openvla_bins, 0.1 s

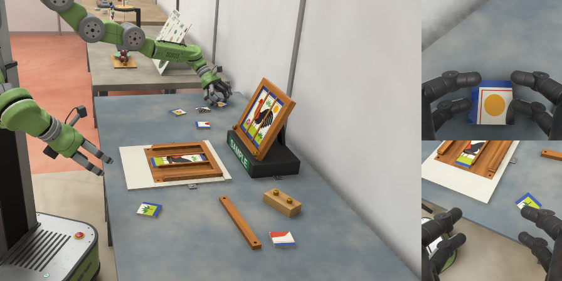R -298 48 1139, 48 46 75, 66 37 -65, 70, tips 18 -43 146, 18 43 145, -18 43 146, -18 -43 145. L 60 -167 1916, 54 83 -11, -62 31 -72, 31, tips 18 28 134, 18 -19 127, -18 -31 131, -18 31 131. Base. Camera 1510, 7 -90 -44

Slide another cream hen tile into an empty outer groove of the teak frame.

128 128 128 128 128 128 141 128 128 128 128 128 128 128 128 128 128 128 128 128 128 128 128 128 128 29 128 128 128 128 128 128 128 128 128 128 128 128 128 128 128
